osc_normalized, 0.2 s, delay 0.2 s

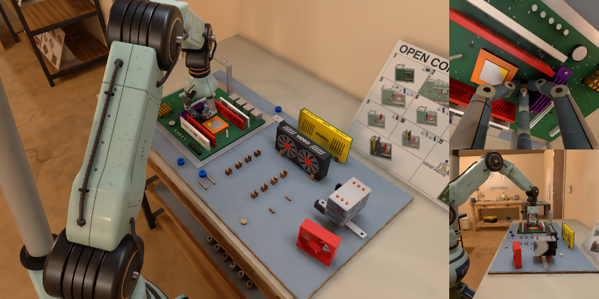R 422 357 36, 0 0 -100, -1 100 0, 13, tips 0 -15 146, 13 7 146, -13 7 146. Base. Camera -29 -344 726, 42 56 -71, 78 -63 -4

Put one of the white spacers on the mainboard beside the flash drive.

[0.000, 0.000, 0.065, 0.000, 0.000, 0.000, 0.76, 0.000, 0.000, 0.000, 0.000, 0.000, 0.000, 0.000, 0.000, 0.000, 0.000, 0.000, 0.000]
